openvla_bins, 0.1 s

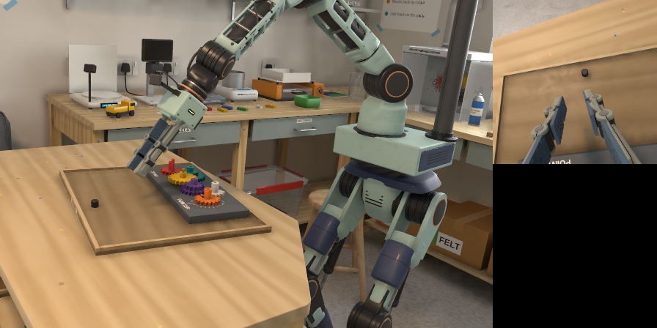R -228 0 1113, -58 81 -7, -52 -30 80, 31. Camera 441, 8 -96 -28

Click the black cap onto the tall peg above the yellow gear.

115 132 128 128 129 128 57
